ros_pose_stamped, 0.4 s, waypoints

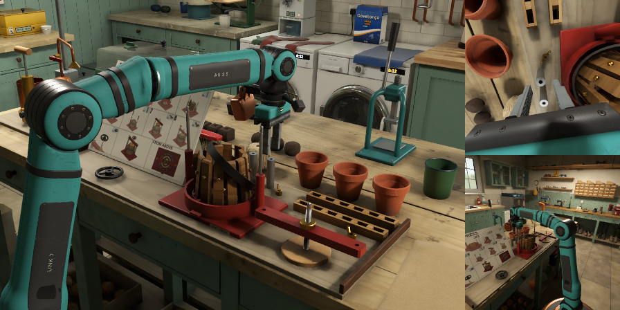R 741 107 133, -3 -1 -100, -89 -46 3, 42. Camera 15 -969 660, 45 80 -39, 87 -49 0
pose: {position: {x: 0.7405, y: 0.1068, z: 0.1325}, orientation: {x: 0.853, y: -0.521, z: -0.009, w: 0.012}}
gripper: {position: 0.0423}

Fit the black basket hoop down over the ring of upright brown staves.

pose: {position: {x: 0.6891, y: 0.1022, z: 0.1877}, orientation: {x: 0.677, y: -0.722, z: -0.097, w: 0.099}}
gripper: {position: 0.0225}
